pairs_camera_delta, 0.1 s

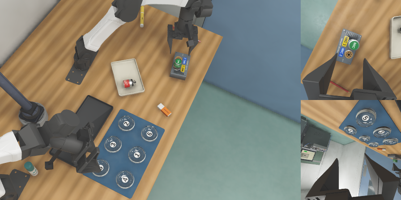R -176 196 1006, 74 34 58, -28 -63 73, 75. L 124 -202 1320, -11 66 74, -99 -11 -4, 75. Camera 1147, 9 -47 -88

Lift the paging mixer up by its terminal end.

R: position x=+1 y=-1 z=+0 rotation rx=+0.2 ry=+0.2 rz=+0.1 | L: position x=+14 y=-1 z=+17 rotation rx=+2.8 ry=+1.2 rz=+4.9
